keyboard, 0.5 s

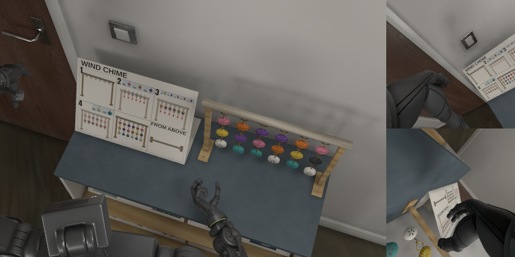R 51 1562 578, 21 -3 98, -95 21 21, 44, tips 13 11 105, 20 67 106, 5 68 105, -8 34 56, -18 33 50. L -467 1218 726, 0 100 0, -15 0 -99, 81, tips 13 10 103, 18 -89 104, 3 -90 105, -11 -90 102, -24 -88 86. Base. Camera 2455, 0 90 44, 100 0 0

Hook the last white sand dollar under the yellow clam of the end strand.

esc
